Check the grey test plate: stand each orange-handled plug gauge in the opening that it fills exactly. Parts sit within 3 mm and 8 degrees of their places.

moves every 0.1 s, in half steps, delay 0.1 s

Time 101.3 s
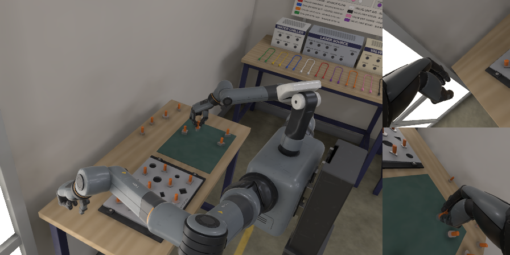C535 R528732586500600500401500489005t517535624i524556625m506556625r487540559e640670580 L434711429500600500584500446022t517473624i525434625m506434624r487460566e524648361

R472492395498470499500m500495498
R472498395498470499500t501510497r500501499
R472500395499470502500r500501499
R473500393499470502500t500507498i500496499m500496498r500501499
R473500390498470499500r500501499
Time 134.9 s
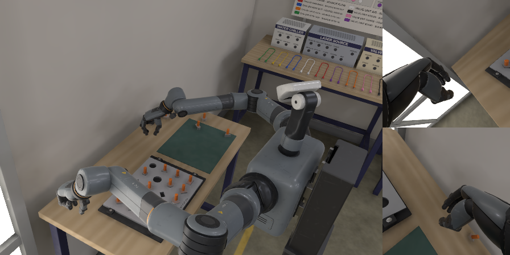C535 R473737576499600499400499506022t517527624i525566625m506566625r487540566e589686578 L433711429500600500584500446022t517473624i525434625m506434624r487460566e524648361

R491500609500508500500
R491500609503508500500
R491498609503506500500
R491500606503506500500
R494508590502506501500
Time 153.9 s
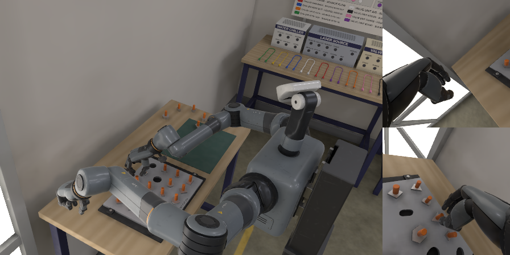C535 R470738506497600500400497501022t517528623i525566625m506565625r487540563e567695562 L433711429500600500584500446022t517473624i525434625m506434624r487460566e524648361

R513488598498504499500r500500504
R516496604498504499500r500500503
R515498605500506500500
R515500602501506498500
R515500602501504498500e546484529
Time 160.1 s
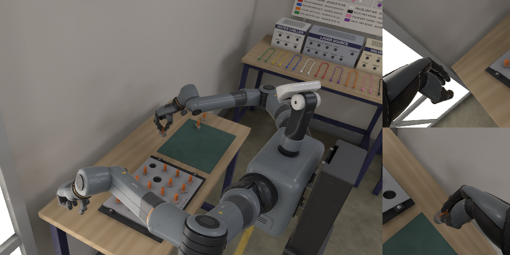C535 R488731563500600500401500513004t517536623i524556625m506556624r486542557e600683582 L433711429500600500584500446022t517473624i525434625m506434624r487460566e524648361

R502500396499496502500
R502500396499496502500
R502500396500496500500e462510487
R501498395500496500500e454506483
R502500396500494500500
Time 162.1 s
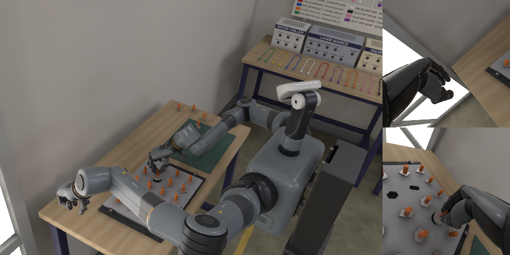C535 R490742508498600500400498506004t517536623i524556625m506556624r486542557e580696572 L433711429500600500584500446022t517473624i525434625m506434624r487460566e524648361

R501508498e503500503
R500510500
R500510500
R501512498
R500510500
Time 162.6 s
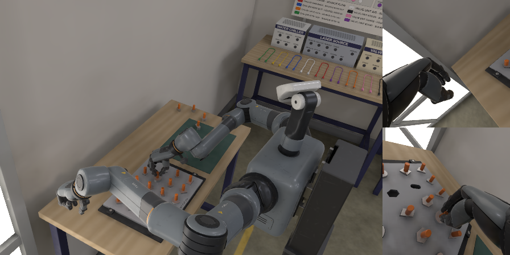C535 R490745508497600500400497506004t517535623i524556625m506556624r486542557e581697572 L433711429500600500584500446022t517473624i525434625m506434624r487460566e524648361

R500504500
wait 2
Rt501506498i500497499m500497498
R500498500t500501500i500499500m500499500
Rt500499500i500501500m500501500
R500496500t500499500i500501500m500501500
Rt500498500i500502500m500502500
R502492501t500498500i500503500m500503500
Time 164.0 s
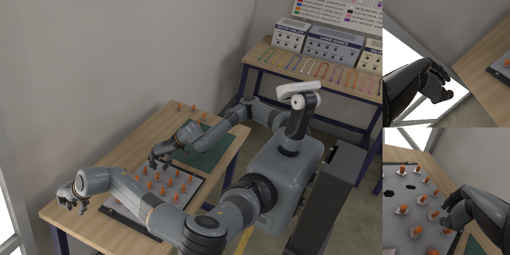C535 R493738516497600500400497506022t516528623i525566625m506566625r487540563e588693577 L433711429500600500584500446022t517473624i525434625m506434624r487460566e524648361

R542496601e585464535
R542500601r500500502
R540500597
R539500598500500497500
R540498600
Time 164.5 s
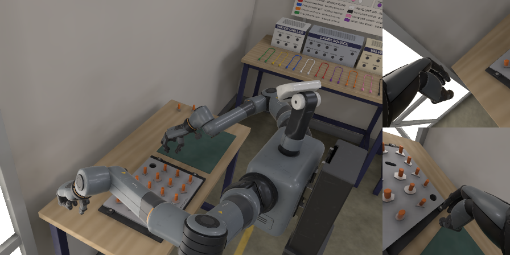C535 R505737547497600500400497506022t516527623i525566625m506566625r487540566e611684584 L433711429500600500584500446022t517473624i525434625m506434624r487460566e524648361

R540498600
R540500600
R540500600
R540498600500500497500
R540500600e540464492
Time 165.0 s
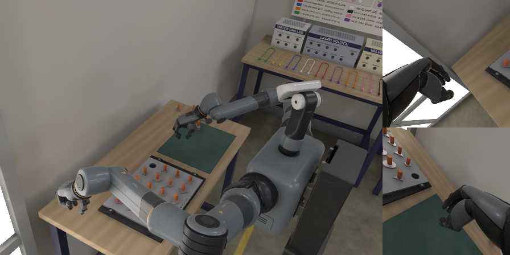C535 R515737571498600500400498506022t516527623i525566625m506566625r487540566e629674583 L434711429500600500584500446022t517473624i525434625m506434624r487460566e524648361

R539500598e533466491
R539498598
R540498600
R540498600501498498500
R540498600
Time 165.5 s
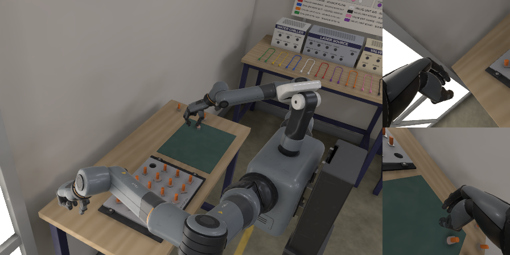C535 R525737599498600500400498505022t516527623i525566625m506566625r487540566e636668581 L434711429500600500584500446022t517473624i525434625m506434624r487460566e524648361

R539500598500500497500
R540500597
R540500597
R538502596
R534506582
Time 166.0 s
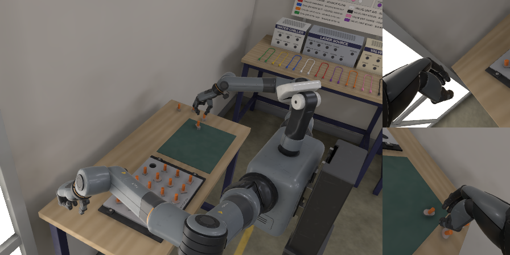C535 R536737626499600500400499506022t516527623i525566625m506566625r487540566e634670581 L434711429500600500584500446022t517473624i525434625m506434624r487460566e524648361

R526512563
R515512535
R504510511
hold
R498502499
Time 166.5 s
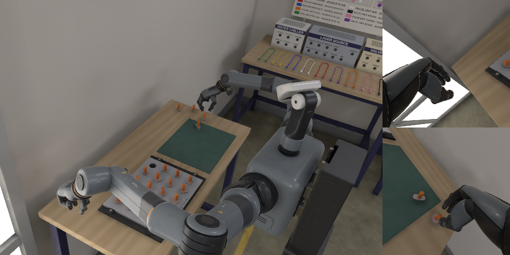C535 R539740635499600500400499506022t516527623i525566625m506566625r487540566e632673582 L433711429500600500584500446022t517473624i525434625m506434624r487460566e524648361

hold
hold
hold
R497514500e493502502
R496528499498498499500t500502500i500498500m500498500e487508503
R497534500t501503499i500497499m500498499e489510501
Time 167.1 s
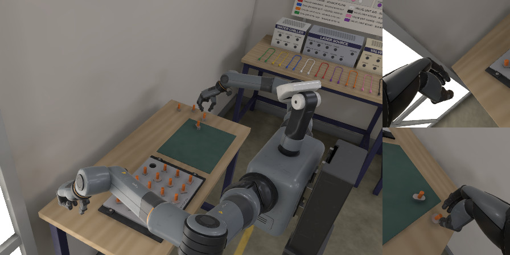C535 R538743635500600500400500505022t516528623i525566625m506566625r487540566e630674583 L434711429500600500584500446022t517473624i525434625m506434624r487460566e524648361

R500532503t500502500i500497500m500498500
R500522500t500504500i500495500m500495500
R501510498
R500502500t500503500i499494500m500495500
R500500500t500503500i499495500m500495500
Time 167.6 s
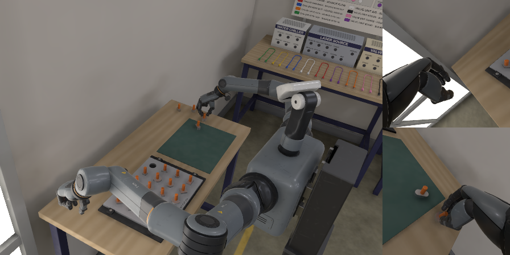C535 R538748635500600500400500505011t517532623i525559625m506560625r487540566e629676583 L434711429500600500584500446022t517473624i525434625m506434624r487460566e524648361

Rt500503500i499494500m500495500
Rt500504501i499494500m500495500
Rt500501500i500498499m500499499
Rt501505498i500497498m500498498r500500499
Rt501510496i500496497m500497497r500500497
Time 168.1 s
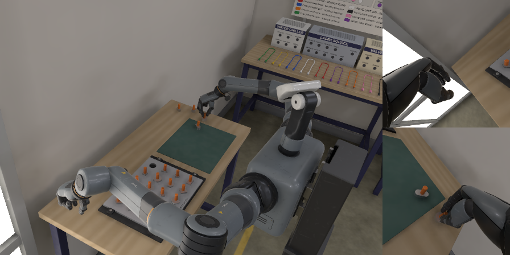C535 R538748635500600500400500505006t517533624i524555625m506556624r487540566e629676583 L433711429500600500584500446022t517473624i525434625m506434624r487460566e524648361

Rt501511496i500495498m500496498
R500494500r500500497
R498476499i500494498r500500497
R498452496m500495498r500500497
R491430480r500500497
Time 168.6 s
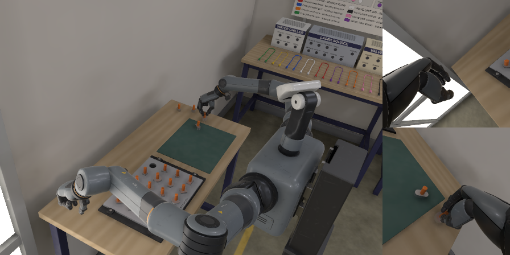C535 R538745635500600500400500505004t517535623i524555625m506556624r487540562e630674583 L433711429500600500584500446022t517473624i525434625m506434624r487460566e524648361

R478422457
R462440433r500501497
R451470414500502500500
R448490406
R447498403500500500500r500501499
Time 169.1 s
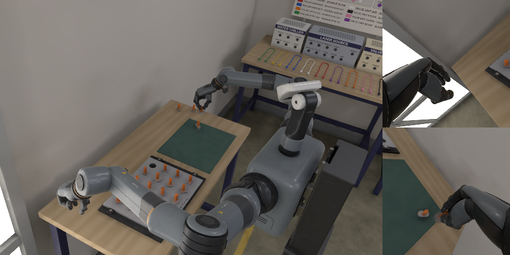C535 R528731616500600500400500506004t517535623i524555624m506556624r487541558e633668581 L433711429500600500584500446022t517473624i525434625m506434624r487460566e524648361

R447500403e487496503
R449500402
R446500402
R446502402
R447500403
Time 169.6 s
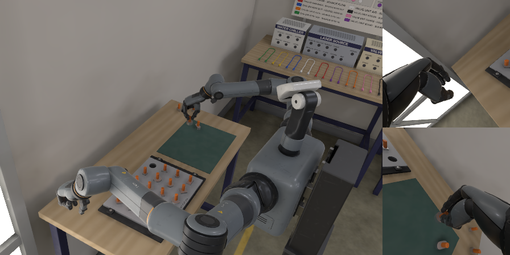C535 R515731591500600500400500505004t517535623i524555624m506556624r487542557e627670583 L434711429500600500584500446022t517473624i525434625m506434624r487460566e524648361

R447500403500500503500
R447500403
R449500402e439518502
R449500402
R446498402
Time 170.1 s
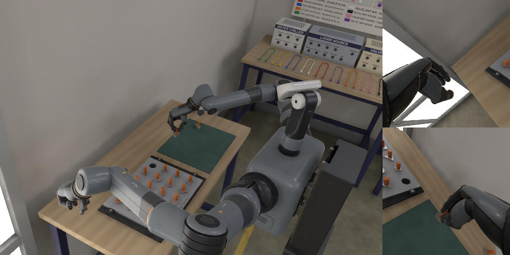C535 R500731562500600500400500505004t517535623i524555624m506556624r487542557e612676584 L433711429500600500584500446022t517473624i525434625m506434624r487460566e524647361

R446500402
R447500403
R449506404e417520479
R452512407e421520474
R463530428e436526474
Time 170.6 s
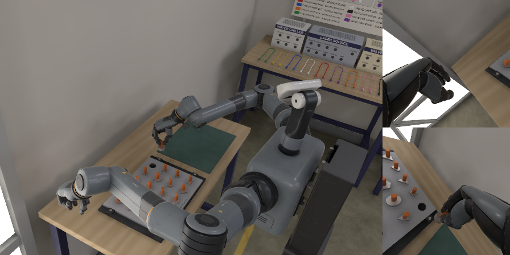C535 R487732538500600500400500505004t517535623i524555624m506556624r487542557e590683579 L434711429500600500584500446022t517473624i525434625m506434624r487460566e524648361

R475544454
R491542480
R498526496
R502514501
R502506501
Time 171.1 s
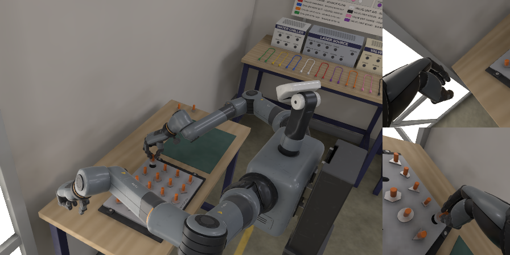C535 R482741529500600500400500505004t517535623i524555624m506556624r487542557e585688576 L433711429500600500584500446022t517473624i525434625m506434624r487460566e524648361

hold
R500500500
hold
hold
R501502498502502501500
R501506498503502505500
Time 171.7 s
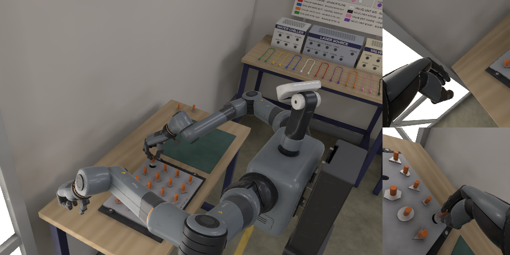C535 R482741529499600500400499505004t517535623i524555624m506556624r487542557e585689576 L433711429500600500584500446022t517473624i525434625m506434624r487460566e524648361

R501508496504500508500
R503510497
R503512500
R500512500
R500510500
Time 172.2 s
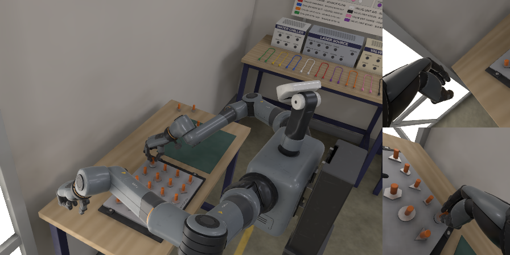C535 R482745528496600502400496506004t517535623i524555624m506556624r487542557e586691576 L433711429500600500584500446022t517473624i525434625m506434624r487460566e524648361

R500510500
hold
hold
R501500498
hold
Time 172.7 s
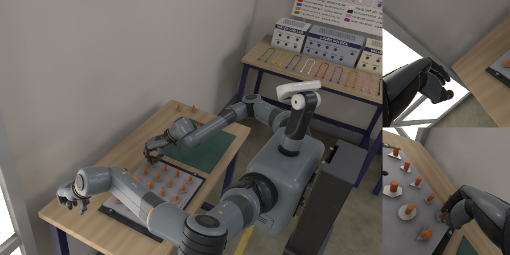C535 R482746528496600502400496506004t517535623i524555624m506556624r487542557e586692576 L433711429500600500584500446022t517473624i525434625m506434624r487460566e524648361

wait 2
Rt501505499i500497499m500497499
R500498500t500501500i500499500m500499500
R500496500t500499500i500501500m500501500
Rt500499500i500502500m500502500
R500496500t500498500i500502500m500502500
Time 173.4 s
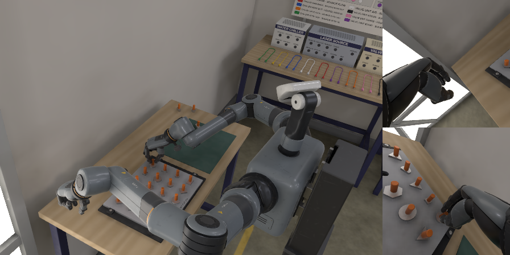C535 R482746528496600502400496506007t516533623i524556625m506557625r487542557e586692576 L433711429500600500584500446022t517473624i525434625m506434624r487460566e524648361

R502492501t500498500i500503500m500503500
R502476501t500493500i501508500m500508500r500499503
R502462507t500495500i501508500r500499505
R519462536500508500500t500497500r500498506e527472517
R540472568499518502500r500499506e554470526
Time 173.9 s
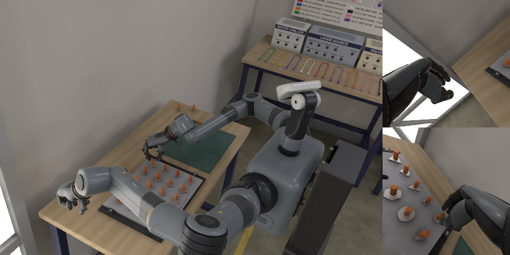C535 R484739532496600502400495508022t516527623i525565625m506566625r487541562e588688578 L433711429500600500584500446022t517473624i525434625m506434624r487460566e524648361

R552486588498522499500e571480527
R554496593498520499500r500500503e570484521
R552500591498520499500e571484517
R552500591498522499500e570478513
R552500591500522497500
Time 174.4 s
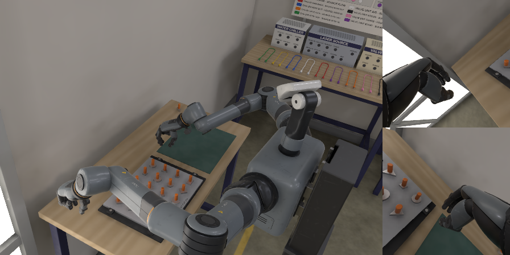C535 R497737554496600501403496526022t516527623i525566625m506566625r487540566e608682583 L433711429500600500584500446022t517473624i525434625m506434624r487460566e524648361

R554500593500520497500
R552500594498520499500
R554500593498522499500
R552500591500522497500
R552498591501522498500
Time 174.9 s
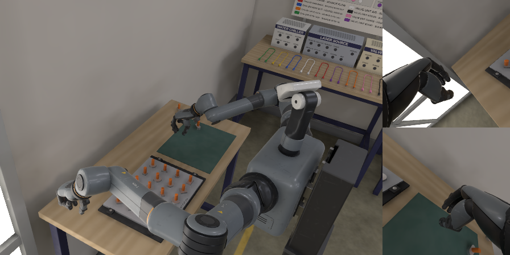C535 R511737579498600500411498545022t516527623i525566625m506566625r487540566e625676584 L434711429500600500584500446022t517473624i525434625m506434624r487460566e524648361

R552498591501522498500e545470493
R552498591498522499500e538472492
R552500591498520499500e530478491
R552502588501520498500
R543506574501518498500
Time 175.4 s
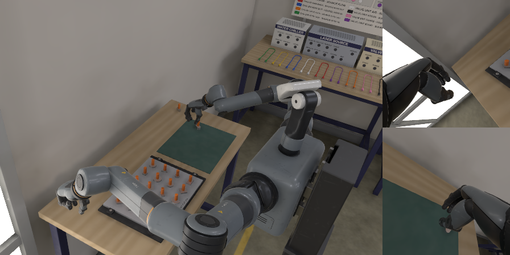C535 R525738605499600500422499562022t516527623i525566625m506566625r487540567e635670581 L434711429500600500584500446022t517473624i525434625m506434624r487460566e524648361

R531512554500514500500
R516512528
R505510509501502498500
hold
R498504499
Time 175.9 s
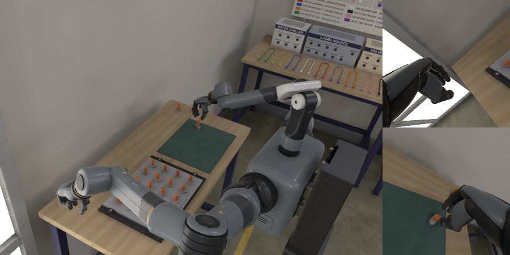C535 R531740615500600500427500568022t516527623i525566625m506566625r487540567e636670581 L433711429500600500584500446022t517473624i525434625m506434624r487460566e524648361

hold
hold
hold
R501510496
R499524492t501502500i500498500m500498500
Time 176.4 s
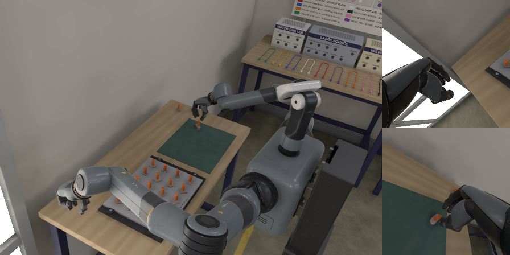C535 R530742614500600501427500568022t516527623i525566625m506566625r487540566e636670581 L433711429500600500584500446022t517473624i525434625m506434624r487460566e524648361

R498530493t501503499m500498499
R498528499t500502500i500498500m500498500
R500520500t500503500i500495500m500495500
R500510500
Rt500503501i499495500m500495500
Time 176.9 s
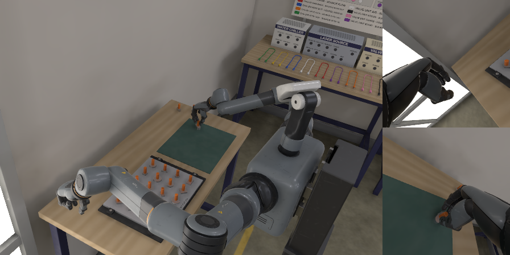C535 R530747613500600501427500568014t517531623i525561625m506561625r487540567e635673581 L433711429500600500584500446022t517473624i525434625m506434624r487460566e524648361

Rt500503500i499494500m500495500
Rt500504500i499494500m500495500
Rt500505500i499494500m500495500
Rt500501499i500498499m500499499
Rt501505498i500497498m500498498r500500499
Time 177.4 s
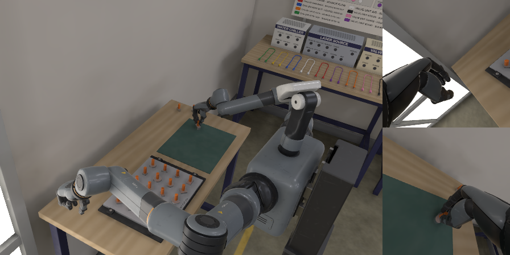C535 R530747613500600501427499568006t517533624i524555625m506556625r487540566e635673582 L433711429500600500584500446022t517473624i525434625m506434624r487460566e524648361

Rt501509497i500496498m500496497r500500497
hold
R500494500t500506498i500497499m500497499r500500497
R501476498499498502500r500500497
R501454496499496502500r500500497
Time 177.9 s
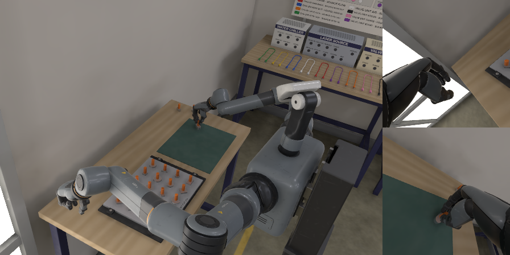C535 R530744613499600500426500568005t517534623i524554624m506557625r487540562e636672581 L433711429500600500584500446022t517473624i525434625m506434624r487460566e524648361

R496434479500484500500r500500497
R490426458500468497500
R485444433498462499500t501508498m500495498r500501497
R483472414500462500500t501509498i500496499
R480490404500462500500
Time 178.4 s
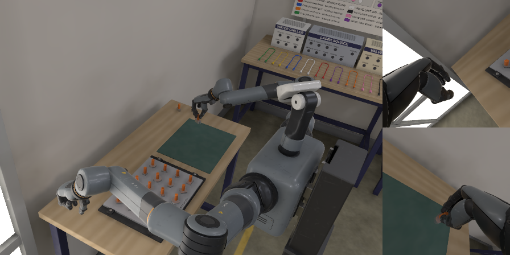C535 R527731599499600500411499546004t517535623i524555625m506556625r487541558e639666579 L433711429500600500584500446022t517473624i525434625m506434624r487460566e524648361

R479498403498462499500r500501499
R477500401498462499500e486498504
R480500401500464500500r500501499
R480500401500464500500
R480500401498462499500
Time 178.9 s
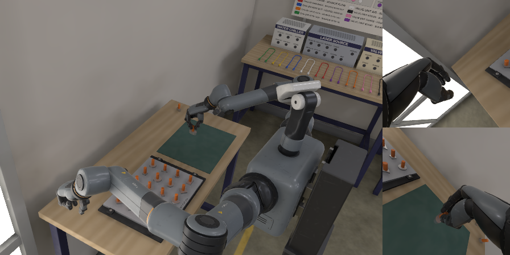C535 R522731572500600501401500512004t517535623i524554625m506556625r487542557e635666581 L433711429500600500584500446022t517473624i525434625m506434624r487460566e524648361

R479500403498462499500
R479500403497462500500
R479500403499462502500
R478500400500462500500
R478500400500462500500
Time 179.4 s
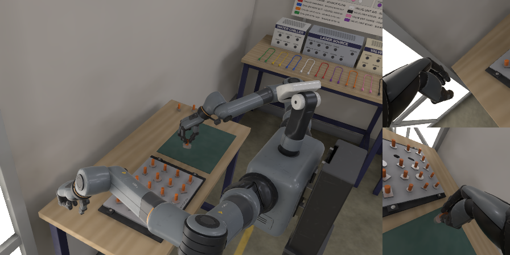C535 R516731542500600500404500472004t517535623i524554625m506556625r487542557e624672583 L434711429500600500584500446022t517473624i525434625m506434624r487460566e524648361

R479500403498462499500e435516504
R479500403498462499500e432514501
R480498401500464500500e429516499
R480500401500464500500
R479498403499462502500
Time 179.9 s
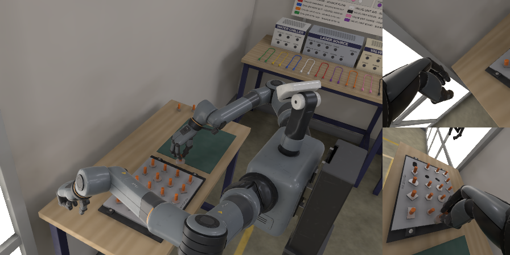C535 R510731515500600500420500440004t517535623i524554625m506556625r487542557e605677583 L433711429500600500584500446022t517473624i525434625m506434624r487460566e524648361

R479500403499462502500
R480498401498462499500
R480498401498464499500
R480498401500464500500
R480498401499462502500e417506453
